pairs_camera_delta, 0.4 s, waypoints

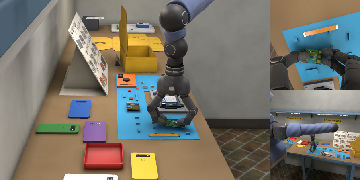R 124 114 1525, -2 94 33, -97 -10 21, 36, tips 0 -30 158, 15 28 160, -15 29 160. Base. Camera 622, 3 -94 -33

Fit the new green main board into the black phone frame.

position x=+1 y=-9 z=-3 grip=-15 thumb thumb_x=+0 thumb_y=+5 thumb_z=-2 index index_x=+0 index_y=-4 index_z=-1 middle middle_x=+0 middle_y=-5 middle_z=-2 | base forward=+0 left=+0 turn_left=+0.0
